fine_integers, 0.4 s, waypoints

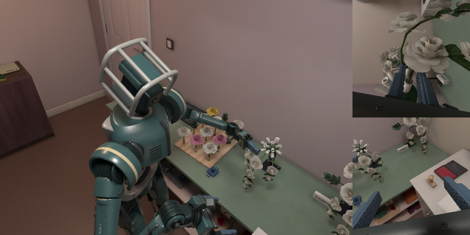R 439 -176 412, 63 59 -51, 68 -73 0, 110. L 508 381 224, 81 -58 -4, 11 23 -97, 20. Base. Camera 451 -627 1147, -31 73 -61, 92 40 2
43862,-17611,41229,-22855,-9031,-12956,11000,50760,38070,22395,-6197,17261,-14467,2020,0,0,0

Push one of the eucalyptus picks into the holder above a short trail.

43864,-17610,41237,-22855,-9033,-12958,11000,46849,41386,23432,-6030,17786,-14318,2020,0,0,0
